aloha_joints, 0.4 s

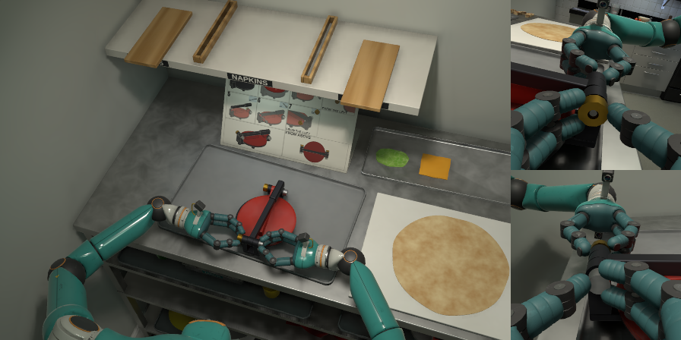R joints 49 40 -39 84 135 -55 7, 486 1 72, -4 99 -10, 100 4 0, 6, tips 0 -12 144, 12 10 145, -12 11 146. L joints 46 49 -35 85 139 -61 15, 486 81 71, -2 -99 -15, -99 -1 15, 16, tips 0 17 146, 12 -16 147, -12 -16 147. Torso joints 473. Base. Camera -219 -333 1374, 56 27 -78, 34 -94 -7
[0.797, 0.858, -0.614, 1.478, 2.418, -1.058, 0.255, 0.13, 0.000, 0.017, 0.146, 0.012, -0.016, 0.147, -0.012, -0.016, 0.147, 0.861, 0.694, -0.677, 1.460, 2.355, -0.957, 0.123, 0.05, 0.000, -0.012, 0.144, 0.012, 0.010, 0.145, -0.012, 0.011, 0.146, 0.473, 0.000, 0.000, 0.000]

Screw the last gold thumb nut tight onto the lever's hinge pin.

[0.797, 0.858, -0.614, 1.476, 2.418, -1.060, 0.254, 0.00, 0.000, -0.005, 0.136, 0.012, 0.001, 0.140, -0.012, 0.002, 0.140, 0.870, 0.691, -0.682, 1.453, 2.352, -0.962, 0.126, 0.00, 0.000, 0.009, 0.133, 0.012, 0.005, 0.145, -0.012, -0.004, 0.138, 0.473, 0.000, 0.000, 0.000]
